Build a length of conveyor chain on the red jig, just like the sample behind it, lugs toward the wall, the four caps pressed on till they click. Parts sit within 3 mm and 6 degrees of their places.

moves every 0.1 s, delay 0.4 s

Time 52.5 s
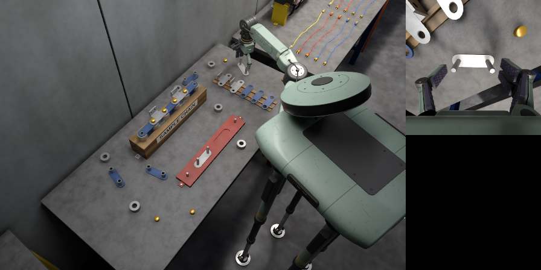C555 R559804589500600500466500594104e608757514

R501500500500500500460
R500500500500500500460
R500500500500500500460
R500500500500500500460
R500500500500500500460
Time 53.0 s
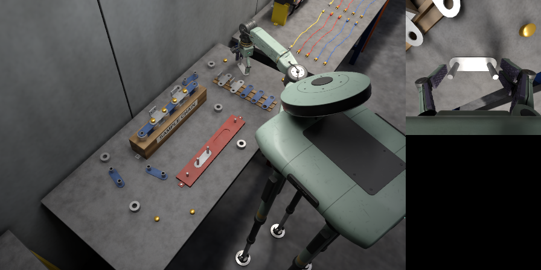C555 R559807589500600500466500594104e608758514

R500500500500500500460
R500500500500500500490
R500500500500500500490
R500500500500500500490
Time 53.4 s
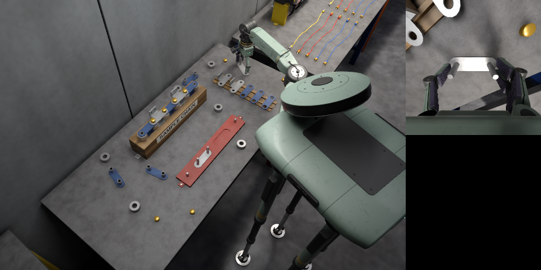C555 R559807589500600500466500594085e608758514

hold
hold
hold
hold
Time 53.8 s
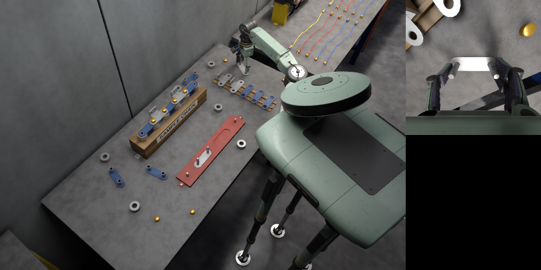C555 R559807589500600500466500594084e608758514

hold
hold
R501500500
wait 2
R500491499
R499480497500498500500
R496467488500489500500
R494460476500480500500
R490466463500475500500
R487478452500473500500
R485491447499473500500
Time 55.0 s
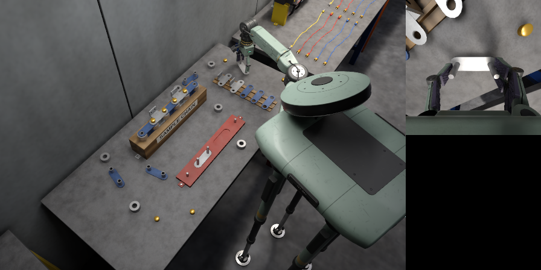C555 R559802588500600500463500593084e608755513

R485497446499473500500
R485500445498473500500
R485500445499474500500e516491488
R485501445498474500500e513488488
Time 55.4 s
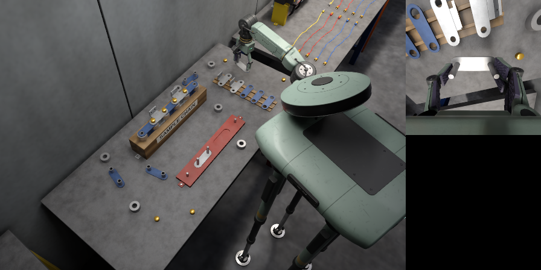C555 R554790571500600502433499574084e618750508

R485500445499473500500
R485501446499473500500
R485501445499473500500
R484501444498473500500
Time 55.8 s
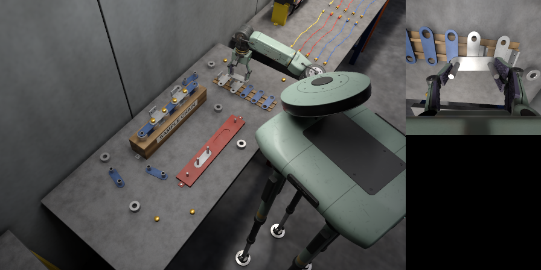C555 R548790548500600501410500543084e625747503

R484500445499474500500
R484500445499474500500
R484501444499473500500
R484501444498473500500
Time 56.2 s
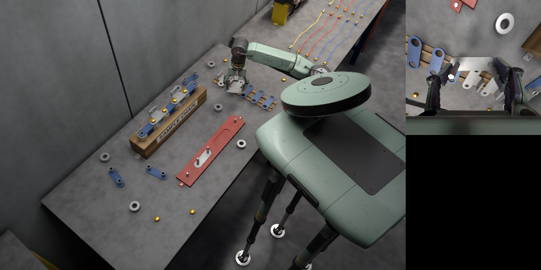C555 R542790526500600501400500506084e627748502

R484501444499473500500
R485502445499473500500e477498512
R485504445499473500500e472497513
R485510447499474500500e469500515
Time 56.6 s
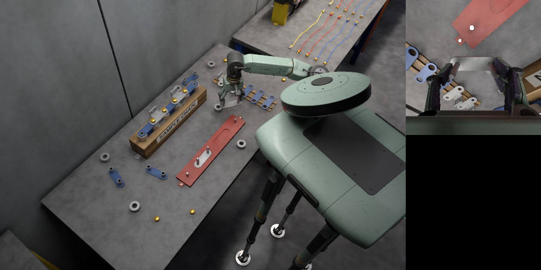C555 R536791503500600501405501468084e623748504

R486516453499475500500e466504515
R490521466498482500500e473506511
R495520482498491500500
R498512494499497501500
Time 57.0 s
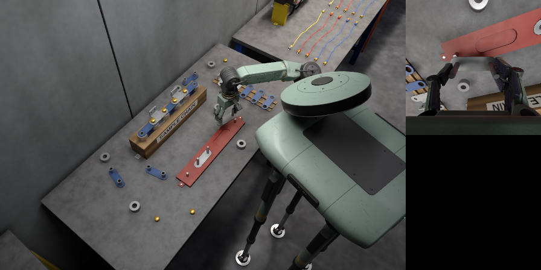C555 R530792481501600501424501435084e612747509

hold
hold
hold
R499501500
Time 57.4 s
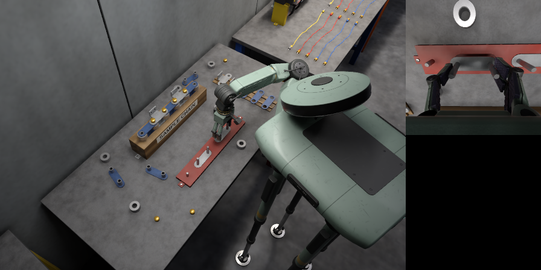C555 R526800469501600500440501420084e604750513

R498504500500501500500
R499506500
R500507500
R500506500
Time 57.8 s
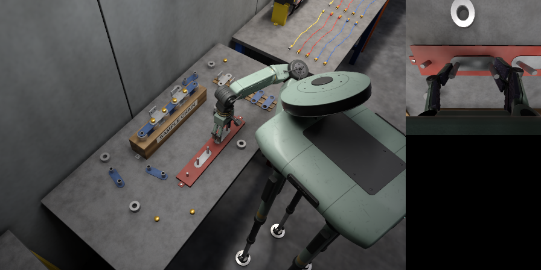C555 R526801469500600500440500420084e604750513

R500505500
hold
hold
R500501500500500500514
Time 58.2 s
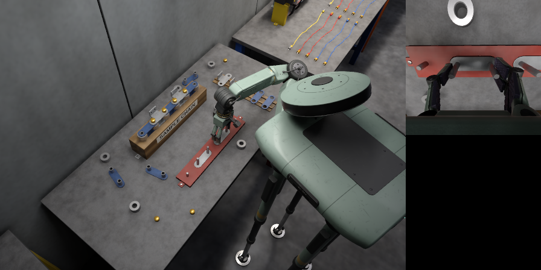C555 R526804469500600500439500421084e604751513

hold
hold
hold
R500498500
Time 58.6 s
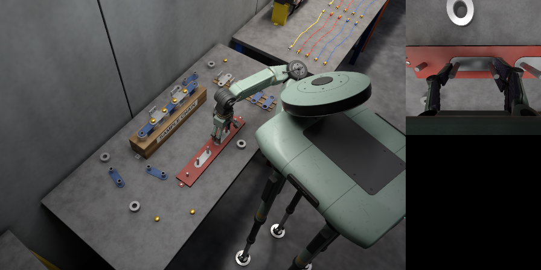C555 R526805469500600500439500421086e604751513

R500490500
R499480501
R497468507
R494461516500501500510
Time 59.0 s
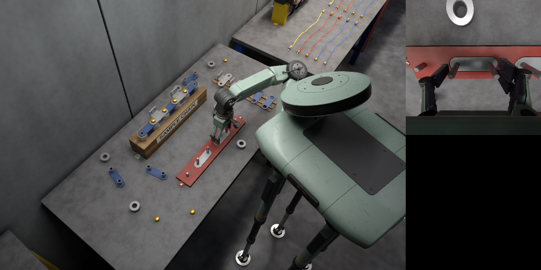C555 R526805469500600500439500421099e604751513

R488463529
R484469539500502499500
R481475546e492493500
R480478547500502500500e490493500
